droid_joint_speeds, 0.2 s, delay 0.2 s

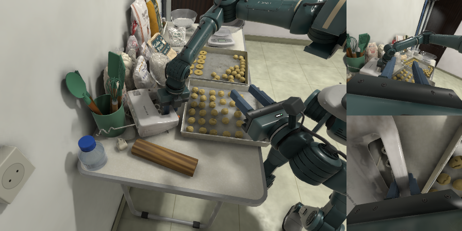R joints 61 83 -85 94 76 -64 126, 391 -519 742, 8 -11 -99, -93 35 -11, 23. L joints 57 -4 -61 75 -57 49 -68, 379 -262 1001, -36 -93 0, -93 36 1, 44. Torso joints 318. Camera 771 -107 1323, -48 -49 -73, -73 69 1

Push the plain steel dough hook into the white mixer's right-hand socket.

[0.00, 0.00, 0.00, 0.00, 0.00, 0.00, 0.00, 1.00, 0.00, 0.00, 0.00, 0.00, 0.00, 0.00, 0.00, 0.60, 0.000]
